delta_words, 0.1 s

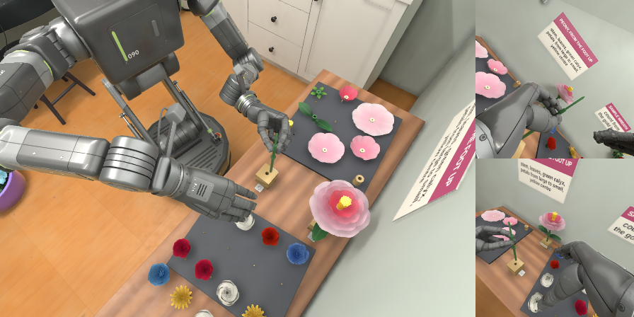R -47 523 199, 15 94 31, 90 0 -43, 96, tips 15 -12 123, 21 106 124, 4 106 125, -13 107 122, -28 104 102. L 64 557 315, -3 -1 -100, -100 1 3, 2, tips 15 -37 124, 24 -55 125, 6 -55 125, -10 -43 56, -22 -42 51. Base. Camera 747, -4 89 46, 100 5 0

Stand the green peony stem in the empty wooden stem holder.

R right 0 tipaway 0 L left 9 away 1 tipaway 0 close 2t502483494i498508497m500508496r500500500l500500500 B500500500
